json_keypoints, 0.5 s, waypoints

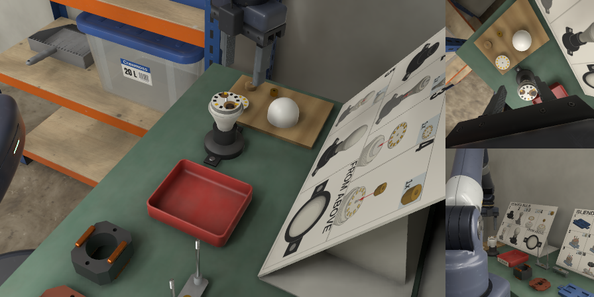R 525 207 141, 0 0 -100, 70 -72 0, 60. Camera 493 -394 547, 1 71 -70, 100 3 3
{"arm": {"points": [525.0, 207.2, 261.1, 496.7, 235.7, 141.1, 552.8, 178.3, 141.1]}}

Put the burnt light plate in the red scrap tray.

{"arm": {"points": [498.8, 170.0, 240.2, 473.9, 201.4, 120.2, 523.6, 138.4, 120.2]}}
